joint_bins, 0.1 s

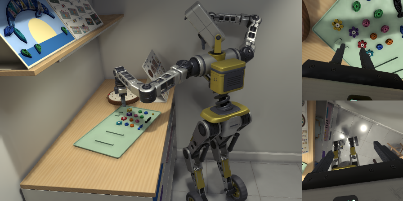R joints 138 46 -107 108 -54 98 -120, 358 -185 302, 0 0 -100, 0 -100 0, 110. L joints 110 116 -101 109 -96 99 -109, 226 552 95, 1 0 -100, -98 20 -1, 41. Torso joints 387. Base. Camera -1215 955 823, 83 -34 -44, -41 -91 -7

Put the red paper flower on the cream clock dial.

128 128 128 129 128 128 128 255 128 140 126 130 123 124 126 95 129 128 128 128
